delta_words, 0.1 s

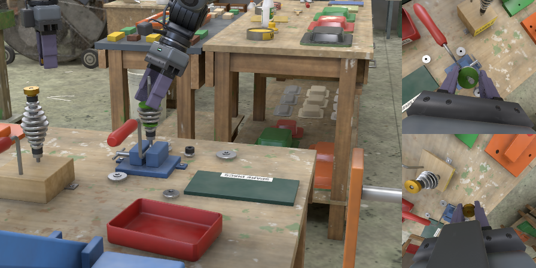R -333 281 1289, 0 100 0, -47 0 88, 27. L -116 359 1259, -43 87 -25, -50 0 86, 46. Base. Camera 513, 0 33 94, 100 0 0

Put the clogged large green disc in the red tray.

R right 0 close 27 L up 5 close 10 B500500500
